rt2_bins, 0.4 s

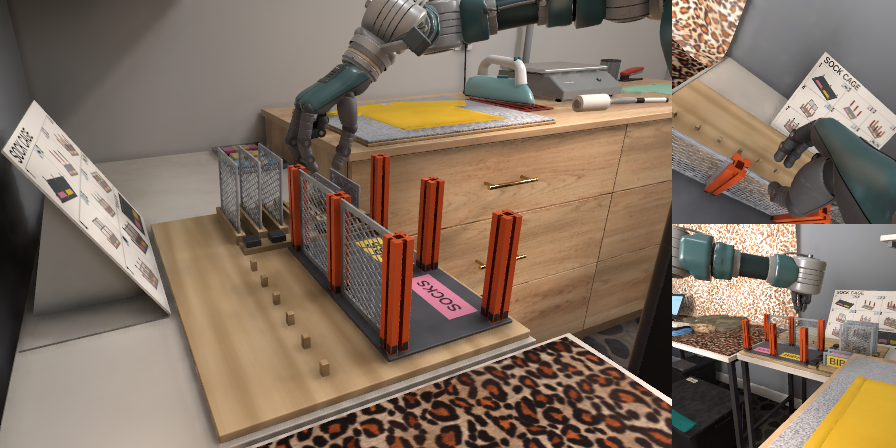R 661 -224 208, 6 0 -100, 98 -17 6, 24, tips 15 27 124, 24 66 125, 6 66 125, -10 40 64, -21 39 57. Base. Camera 1011 380 401, -48 -79 -39, -85 52 -1

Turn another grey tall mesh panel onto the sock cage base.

0 118 54 129 128 130 126 190 128 128 129 128 128 128 128 128 128 128 128 129 128 128 129 128 128 128
